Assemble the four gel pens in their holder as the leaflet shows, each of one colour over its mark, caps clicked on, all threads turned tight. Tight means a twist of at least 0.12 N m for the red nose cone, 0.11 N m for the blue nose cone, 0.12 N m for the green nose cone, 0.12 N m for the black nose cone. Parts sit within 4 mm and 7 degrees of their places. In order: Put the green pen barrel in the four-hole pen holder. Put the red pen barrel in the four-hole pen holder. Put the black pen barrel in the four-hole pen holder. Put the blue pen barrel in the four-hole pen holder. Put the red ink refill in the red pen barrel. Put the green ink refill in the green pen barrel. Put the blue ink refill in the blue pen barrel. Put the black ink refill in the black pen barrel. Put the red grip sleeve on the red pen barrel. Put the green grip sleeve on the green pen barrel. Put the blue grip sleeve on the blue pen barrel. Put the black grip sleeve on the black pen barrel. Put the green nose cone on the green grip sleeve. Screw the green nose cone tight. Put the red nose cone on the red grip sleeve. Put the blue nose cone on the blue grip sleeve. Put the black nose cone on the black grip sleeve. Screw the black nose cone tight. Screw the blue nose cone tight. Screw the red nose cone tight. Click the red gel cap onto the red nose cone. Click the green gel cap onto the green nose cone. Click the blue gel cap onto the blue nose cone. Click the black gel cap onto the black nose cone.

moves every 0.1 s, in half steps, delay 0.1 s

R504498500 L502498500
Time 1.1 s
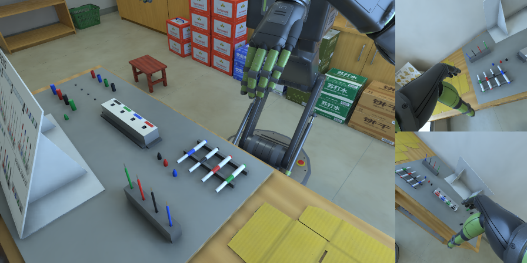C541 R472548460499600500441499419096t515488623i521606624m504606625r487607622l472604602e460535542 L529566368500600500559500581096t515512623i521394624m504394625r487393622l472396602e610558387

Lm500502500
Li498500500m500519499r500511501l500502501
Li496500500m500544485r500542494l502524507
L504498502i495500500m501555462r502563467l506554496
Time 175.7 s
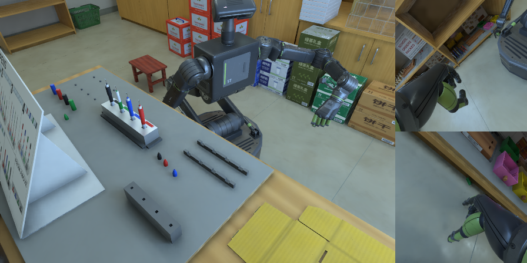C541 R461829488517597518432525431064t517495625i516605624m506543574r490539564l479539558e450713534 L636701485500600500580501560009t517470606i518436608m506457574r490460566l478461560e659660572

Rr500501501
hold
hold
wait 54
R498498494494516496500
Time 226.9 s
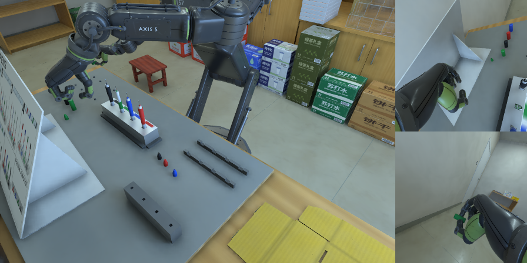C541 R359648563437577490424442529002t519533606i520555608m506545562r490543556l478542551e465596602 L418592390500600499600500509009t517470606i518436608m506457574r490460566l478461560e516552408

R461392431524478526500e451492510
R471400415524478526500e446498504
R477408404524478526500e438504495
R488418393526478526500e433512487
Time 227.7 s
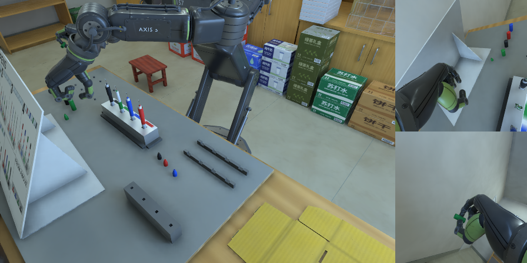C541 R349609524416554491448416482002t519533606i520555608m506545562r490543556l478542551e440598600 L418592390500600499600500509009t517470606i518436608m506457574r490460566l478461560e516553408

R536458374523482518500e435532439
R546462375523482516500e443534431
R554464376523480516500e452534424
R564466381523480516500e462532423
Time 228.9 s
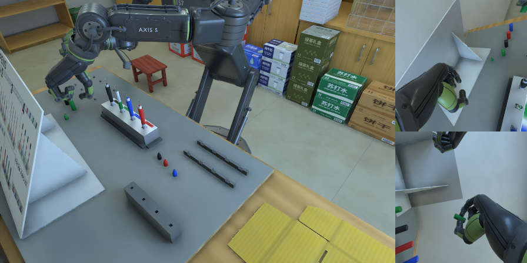C541 R386589452407526476500432427002t519533606i520555608m506545562r490543556l478542551e417616551 L418592390500600499600500509009t517470606i518436608m506457574r490460566l478461560e516553407

R609486416536464529500e484492423
R609490418540462531500e478482420
R607492420542458531500e473472414
R604490422544454530500e465460407
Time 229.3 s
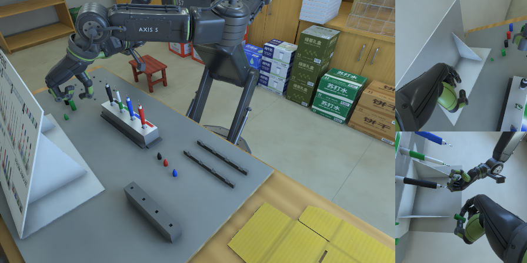C541 R411585431411515457534461415002t519533606i520555608m506545562r490543556l478542551e414615534 L418592390500600499600500509009t517470606i518436608m506457574r490460566l478461560e516552407

R596488427542454525500
R574498446535462517500
R551512464523472508500
R527528482514484503500
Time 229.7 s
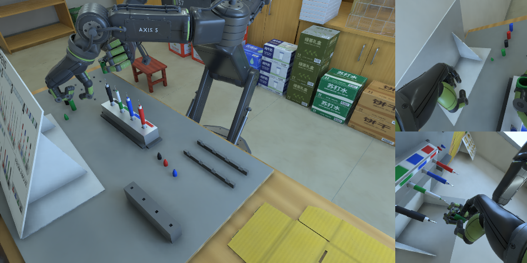C541 R430584415424514437563495423002t519533606i520555608m506545562r490543556l478542551e408606516 L418592390500600499600500509009t517470606i518436608m506457574r490460566l478461560e516552407

R512532495
R504522500
hold
hold
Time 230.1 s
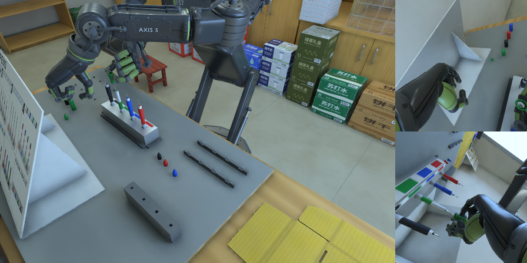C541 R434590412428517433568500427002t519533606i520555608m506545562r490543556l478542551e408606515 L418592390500600499600500509009t518470606i518436608m506457574r490460566l478461560e516552407

hold
hold
R502496504
L500498504
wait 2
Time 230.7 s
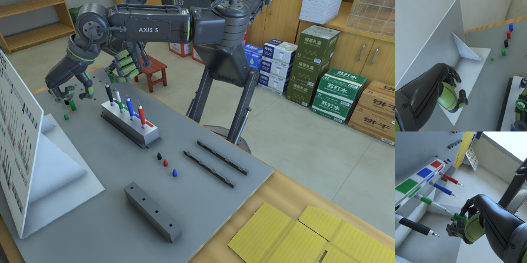C541 R434589412428517433568500427002t519533606i520555608m506545562r490543556l478542551e408606515 L418592390500600499600500509009t517470606i518436608m506457574r490460566l478461560e516552407

hold
R504510500496500500500
R506522500492500499500
R506528500
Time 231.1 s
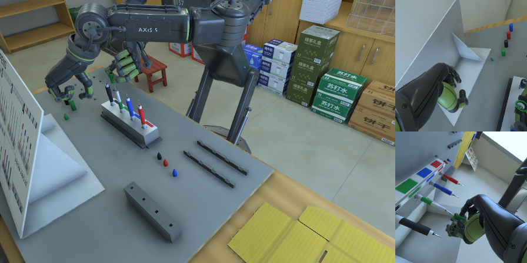C541 R434590412428517433568499427002t519533606i520555608m506545562r490543556l478542551e409606516 L418592390500600499600500509009t517470606i518436608m506457574r490460566l478461560e516552408

R502524502
R502514502
hold
hold
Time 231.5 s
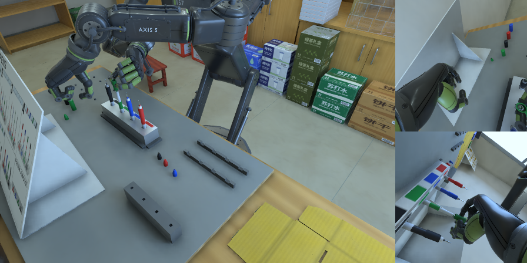C541 R435596412428515432568497427002t519533606i520555608m506545562r490543556l478542551e411609519 L418592390500600499600500509009t517470606i518436608m506457574r490460566l478461560e516552408

hold
R500498502500500502500
R500504500498500504500
R500508500
R500510502
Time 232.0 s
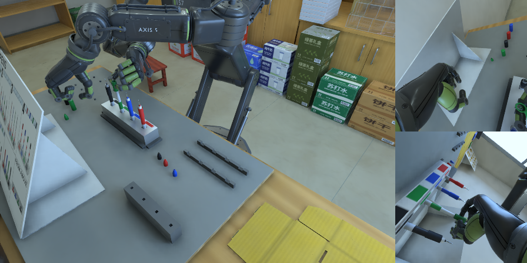C541 R435597412428514432568498427002t519533606i520555608m506545562r490543556l478542551e411609519 L418592390500600499600500509009t517470606i518436608m506457574r490460566l478461560e516552408

R500506502
R502498502
hold
hold
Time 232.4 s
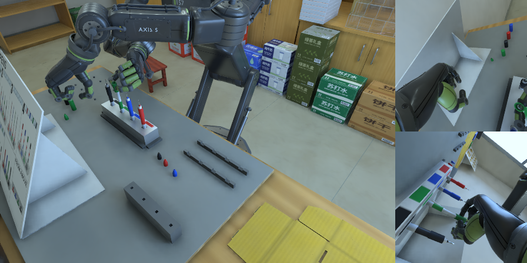C541 R435597412428514432568498427002t518533606i520555608m506545562r490543556l478542551e411610520 L418592390500600499600500509009t517470606i518436608m506457574r490460566l478461560e516552408

hold
hold
hold
R500488502
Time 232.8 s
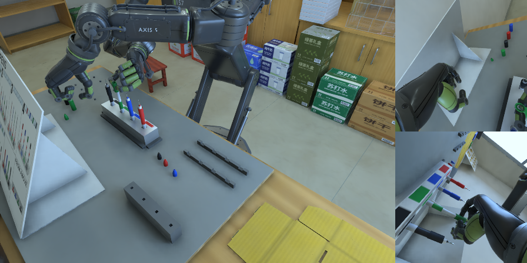C541 R435597412428514432568498427002t518533606i520555608m506545562r490543556l478542551e411610520 L418592390500600499600500509009t517470606i518436608m506457574r490460566l478461560e516552408

R500480502
hold
R502494500
hold
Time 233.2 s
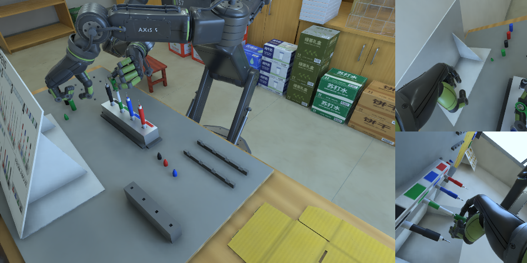C541 R434595412428514432568498427002t518533606i520555608m506545562r490543556l478542551e410609519 L418592390500600499600500509009t517470606i518436608m506457574r490460566l478461560e516552408

hold
hold
R502502502498500502500
R502508504494500502500
R502510504
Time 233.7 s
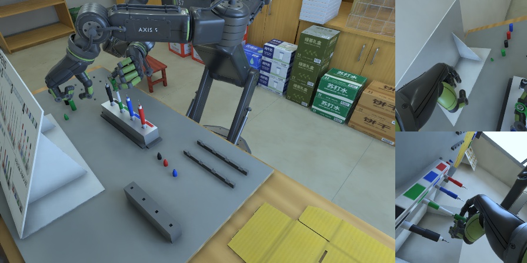C541 R435595412428513432568498427002t518533606i520555608m506545562r490543556l478542551e411609519 L418592390500600499600500509009t517470606i518436608m506457574r490460566l478461560e516552407

R502510502
R502510500
R502510500
R500508502
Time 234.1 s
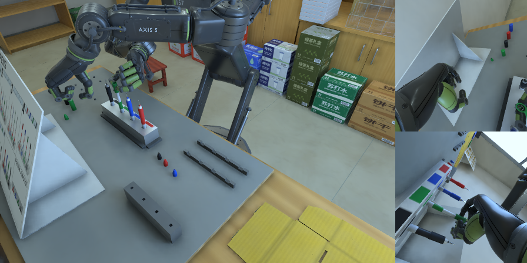C541 R435598412428511432568496427002t518533606i520555608m506545562r490543556l478542551e412611521 L418592390500600499600500509009t517470606i518436608m506457574r490460566l478461560e516552407

R500510502
R500510502
R502510502
R502508502
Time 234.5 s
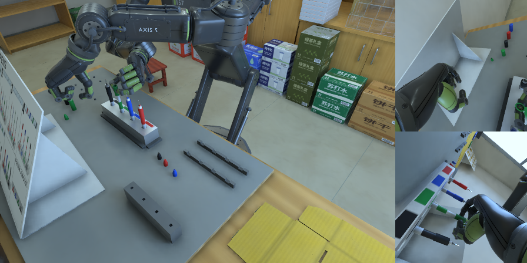C541 R435600412428511432568497427002t518533606i520555608m506545562r490543556l478542551e413611523 L418592390500600499600500509009t517470606i518436608m506457574r490460566l478461560e516552408

R502508500
R500510500
R500510502
R500510502
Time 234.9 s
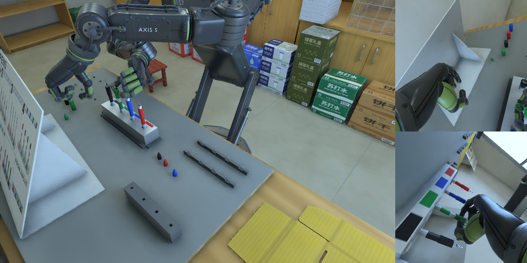C541 R435603412428511432569497427002t518533606i520555608m506545562r490543556l478542551e413612523 L418592390500600499600500509009t517470606i518436608m506457574r490460566l478461560e516552408

R502510502
R502508502
R502508502
hold
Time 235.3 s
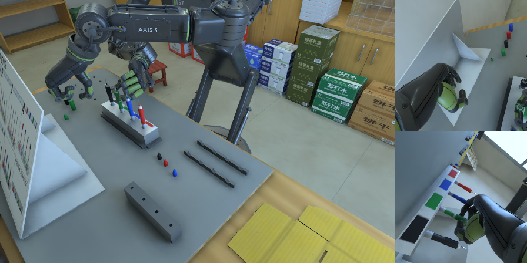C541 R435605412428511432569497427002t518533606i520555608m506545562r490543556l478542551e414613525 L418592390500600499600500509009t517470606i518436608m506457574r490460566l478461560e516552408

hold
hold
Rt500501500i500496498
Rt499500500i500499500
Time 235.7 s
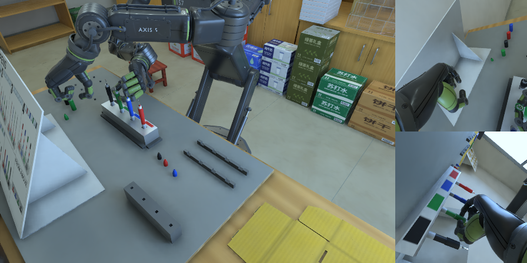C541 R435606412428511432569497427002t518533606i520555608m506545562r490543556l478542551e414613525 L418592390500600499600500509009t517470606i518436608m506457574r490460566l478461560e516552408

Rt500498500i500502500
Rt500496499i500504499
Rt500493501i499509499m500499503r500499502l500499501
Rt499494500i498509499m500499506r500497504l501498505
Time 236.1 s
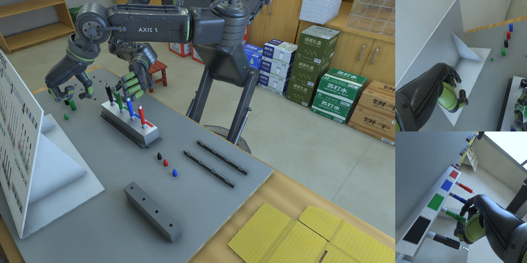C541 R435606412428511432569497427007t518530606i519559608m506545562r490543556l478542551e414613525 L418592390500600499600500509009t517470606i518436608m506457574r490460566l478461560e516552408

Rt500500501i499505500r500499505l500499504
Rt500503500i499501500m500500506r500499503l501498504
Rm500500506r500500502l501499504
Rr500500502l501499504
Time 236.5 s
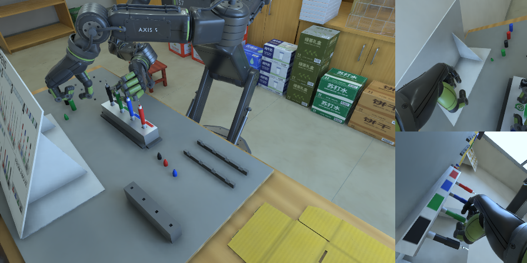C541 R435606412428511432569497427012t518528607i518565607m506544570r490541561l479539556e414613525 L418592390500600499600500509009t517470606i518436608m506457574r490460566l478461560e516552408

R509496511m500500503r500500502 L506498506502494504500t500499500
R524490526r500500502 L515498513503486510500
R523482536r500500502 L526498524507474519500
R499472534r500500502 L537498535512460527500
